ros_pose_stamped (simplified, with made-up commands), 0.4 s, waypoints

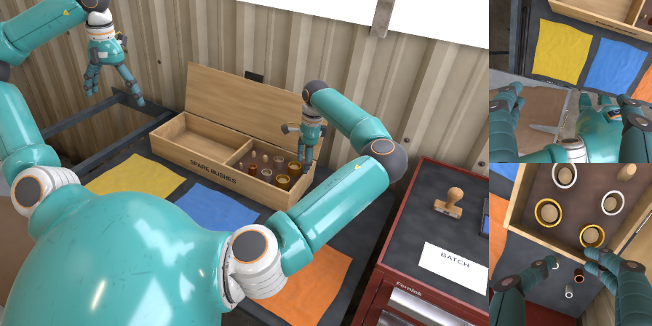R 582 -225 125, 0 0 -100, 95 32 0, 39, tips 0 -29 146, 12 27 147, -12 27 147. L 364 246 361, 0 0 -100, 0 -100 0, 126, tips 0 75 145, 12 -74 147, -12 -74 147. Base. Camera -280 -339 789, 74 27 -62, 36 -93 2
right_pose: {position: {x: 0.5819, y: -0.2245, z: 0.1250}, orientation: {x: -0.583, y: -0.812, z: 0.000, w: 0.000}}
right_gripper: {position: 0.0389}
right_thumb: {thumb_x: 0.0000, thumb_y: -0.0287, thumb_z: 0.1456}
right_index: {index_x: 0.0115, index_y: 0.0271, index_z: 0.1468}
right_middle: {middle_x: -0.0115, middle_y: 0.0274, middle_z: 0.1467}
left_pose: {position: {x: 0.3638, y: 0.2464, z: 0.3611}, orientation: {x: 1.000, y: 0.000, z: 0.000, w: 0.000}}
left_gripper: {position: 0.1261}
left_thumb: {thumb_x: 0.0000, thumb_y: 0.0751, thumb_z: 0.1454}
left_index: {index_x: 0.0115, index_y: -0.0741, index_z: 0.1465}
left_middle: {middle_x: -0.0115, middle_y: -0.0741, middle_z: 0.1465}
base: {forward: 0.0000, left: 0.0000, turn_left: 0.000}

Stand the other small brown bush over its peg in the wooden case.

right_pose: {position: {x: 0.6207, y: -0.3059, z: 0.0948}, orientation: {x: -0.573, y: -0.820, z: -0.001, w: -0.002}}
right_thumb: {thumb_x: 0.0000, thumb_y: -0.0289, thumb_z: 0.1456}
right_index: {index_x: 0.0115, index_y: 0.0274, index_z: 0.1471}
right_middle: {middle_x: -0.0115, middle_y: 0.0275, middle_z: 0.1466}
left_pose: {position: {x: 0.3640, y: 0.2466, z: 0.3607}, orientation: {x: 1.000, y: 0.001, z: 0.000, w: 0.000}}
base: {forward: -0.0001, left: -0.0001, turn_left: 0.000}
